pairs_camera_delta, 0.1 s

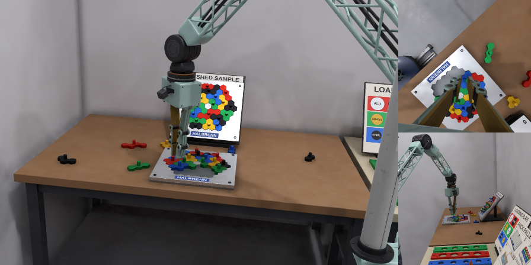R -69 58 1403, -6 94 34, -55 -31 77, 19. Base. Camera 609, 5 -94 -34

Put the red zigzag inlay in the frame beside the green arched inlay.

position x=+1 y=-12 z=-4 rotation rx=-0.1 ry=+0.0 rz=-0.2 | base forward=+0 left=+0 turn_left=+0.0
